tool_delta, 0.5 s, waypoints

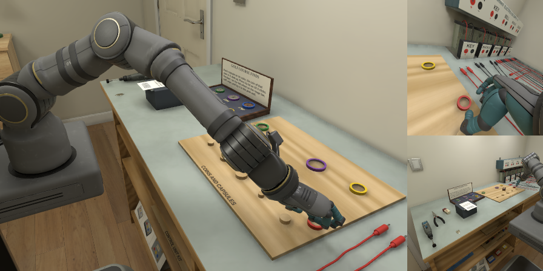R 203 421 417, 25 90 35, 81 0 -58, 25, tips 13 13 90, 14 65 92, 5 37 62. Base. Camera 456, 0 50 87, 100 0 0

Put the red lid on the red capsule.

R494505499499500501501t500500500i500500500m500500500 B500500500
